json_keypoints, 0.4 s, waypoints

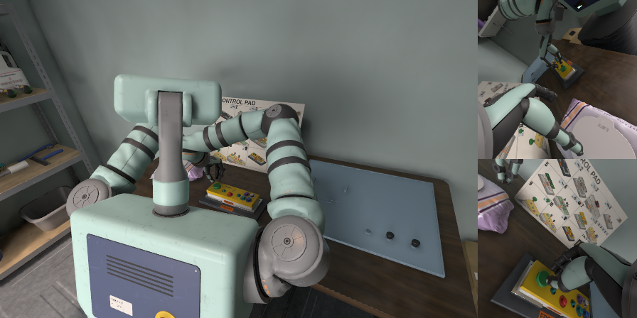R 486 108 842, 0 0 -100, 94 -34 0, 10, tips 13 28 104, 18 51 105, 3 51 106. L 583 308 878, 0 0 -100, 13 99 0, 81, tips 13 10 103, 18 -89 104, 3 -90 105. Base. Camera -127 -263 1342, 78 34 -52, 35 -93 -9
{"right": {"points": [486.3, 107.7, 961.7, 472.0, 112.9, 841.8, 500.4, 102.7, 841.7], "thumb": [13.0, 28.1, 104.3], "index": [17.7, 50.9, 105.3], "middle": [3.1, 50.8, 105.5]}, "left": {"points": [583.3, 307.9, 998.4, 590.2, 357.4, 878.3, 576.6, 257.8, 878.5], "thumb": [12.7, 10.3, 103.3], "index": [17.8, -89.0, 104.3], "middle": [3.4, -89.5, 105.3]}, "base": [0.0, 0.0, 0.000]}

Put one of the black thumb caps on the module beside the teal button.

{"right": {"points": [517.6, -26.1, 963.5, 490.7, -16.2, 843.6, 544.2, -35.5, 843.5], "thumb": [13.0, 14.1, 104.3], "index": [17.7, 63.9, 105.3], "middle": [3.2, 63.8, 105.5]}, "left": {"points": [583.1, 307.3, 998.6, 590.0, 356.9, 878.5, 576.5, 257.3, 878.6]}, "base": [-0.1, 0.0, 0.000]}
